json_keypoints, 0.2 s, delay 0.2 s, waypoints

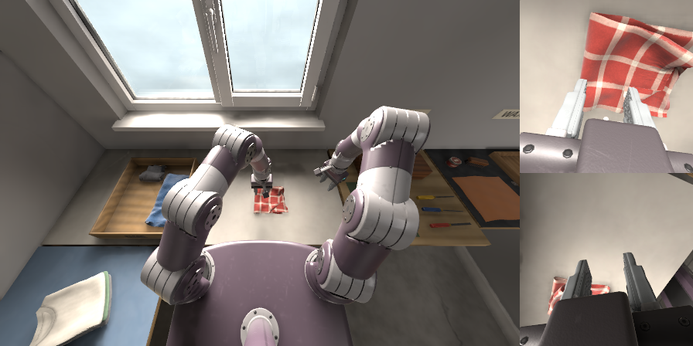R 426 -305 974, 0 0 -100, -87 -50 0, 40. L 434 -10 887, 0 -1 -100, 0 -100 1, 46. Base. Head 0 55. Camera 15 -1 1647, 57 0 -82, 0 -100 0
{"right": {"points": [426.0, -305.0, 1094.3, 452.0, -290.0, 974.3, 399.6, -320.0, 974.4]}, "left": {"points": [433.4, -9.0, 1006.6, 433.7, -43.6, 887.0, 434.0, 22.6, 886.2]}, "base": [0.0, 0.0, 0.000], "head": [0.000, 0.958]}

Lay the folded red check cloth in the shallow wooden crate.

{"right": {"points": [425.8, -304.8, 1094.0, 451.8, -289.8, 974.0, 399.4, -319.8, 974.1]}, "left": {"points": [434.2, 6.3, 1002.8, 434.6, -27.4, 882.9, 435.0, 38.8, 882.6]}, "base": [-0.3, 0.0, 0.000]}
